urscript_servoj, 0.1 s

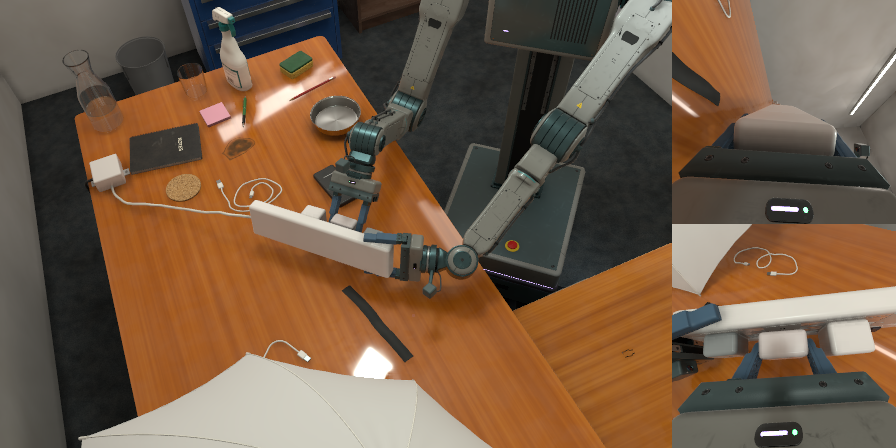R joints 24 11 101 9 -79 7, 708 -316 119, 70 -3 -71, -8 -100 -4, 60. L joints 58 -21 10 93 -58 -35, 762 -236 112, 23 -97 1, -17 -3 99, 94. Torso joints 704. Camera 1492 95 1282, -53 -30 -79, -38 92 -9
servoj([0.4105, 0.1900, 1.7638, 0.1499, -1.3847, 0.1276]) # right
rq_move(117) # right
servoj([1.0067, -0.3611, 0.1751, 1.6218, -1.0088, -0.6063]) # left
rq_move(37) # left
set_torso([0.704])

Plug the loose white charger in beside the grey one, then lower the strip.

servoj([0.4018, 0.1834, 1.7786, 0.1315, -1.3858, 0.1462]) # right
rq_move(82) # right
servoj([0.9953, -0.3583, 0.1892, 1.6352, -1.0369, -0.6047]) # left
rq_move(62) # left
